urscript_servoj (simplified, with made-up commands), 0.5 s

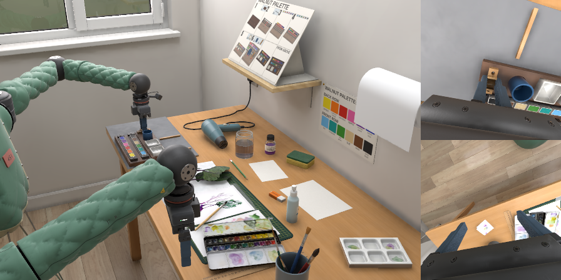R joints 96 85 -80 110 96 -104 25, 608 -608 190, 0 0 -100, 0 100 0, 110. L joints 90 73 -89 122 90 -90 -122, 621 396 52, 0 0 -100, 15 -99 0, 17. Torso joints 460. Base. Camera 483 -1450 857, 21 88 -43, 97 -24 -2
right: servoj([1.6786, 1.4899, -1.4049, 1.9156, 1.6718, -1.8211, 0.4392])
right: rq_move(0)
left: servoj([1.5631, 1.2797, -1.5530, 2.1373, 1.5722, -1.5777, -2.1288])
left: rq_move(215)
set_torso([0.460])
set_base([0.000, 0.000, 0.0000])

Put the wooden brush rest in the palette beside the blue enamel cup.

left: servoj([1.5555, 1.2809, -1.5554, 2.1356, 1.5658, -1.5708, -2.1329])
left: rq_move(180)
set_base([0.000, 0.000, -0.0002])
